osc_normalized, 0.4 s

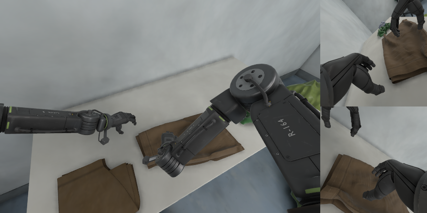R 418 -20 918, 16 0 -99, 99 -4 16, 54, tips 13 6 105, 18 72 105, 3 73 105, -11 73 102, -23 75 92. L 499 149 935, 15 -14 -98, -62 76 -20, 55, tips 13 -5 105, 18 -73 106, 3 -73 105, -10 -74 103, -24 -76 91. Base. Head 0 49. Camera 133 2 1503, 66 0 -75, 0 -100 0

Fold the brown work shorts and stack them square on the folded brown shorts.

[-0.078, 0.131, -0.066, 0.004, 0.043, -0.158, -0.37, 0.000, 0.000, 0.000, 0.000, 0.006, 0.000, 0.000, 0.000, 0.000, 0.000, 0.006, 0.000, 0.000, 0.000, 0.000, 0.040, -0.078, -0.064, 0.063, 0.077, -0.368, -0.43, 0.000, 0.000, 0.000, 0.000, 0.000, 0.000, 0.000, -0.008, 0.000, 0.000, -0.006, 0.000, 0.000, 0.000, 0.000, 0.000, 0.000, 0.000, 0.000, 0.000]
